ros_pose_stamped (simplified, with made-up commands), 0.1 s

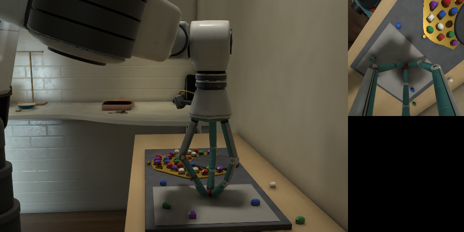R 497 -39 28, 0 0 -100, 93 36 0, 13, tips 0 -13 199, 11 7 199, -11 6 199. Base. Camera 469 -741 301, -6 98 -17, 100 6 0
pose: {position: {x: 0.4967, y: -0.0389, z: 0.0276}, orientation: {x: 0.566, y: 0.824, z: 0.000, w: 0.001}}
gripper: {position: 0.0135}
thumb: {thumb_x: 0.0000, thumb_y: -0.0132, thumb_z: 0.1986}
index: {index_x: 0.0114, index_y: 0.0065, index_z: 0.1987}
middle: {middle_x: -0.0114, middle_y: 0.0064, middle_z: 0.1986}
base: {forward: 0.0000, left: 0.0000, turn_left: 0.000}

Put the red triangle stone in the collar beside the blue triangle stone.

pose: {position: {x: 0.4968, y: -0.0388, z: 0.0252}, orientation: {x: 0.566, y: 0.824, z: 0.001, w: 0.002}}
gripper: {position: 0.0081}
thumb: {thumb_x: 0.0000, thumb_y: -0.0103, thumb_z: 0.1997}
index: {index_x: 0.0089, index_y: 0.0050, index_z: 0.1997}
middle: {middle_x: -0.0090, middle_y: 0.0054, middle_z: 0.1996}
base: {forward: 0.0001, left: -0.0001, turn_left: 0.000}
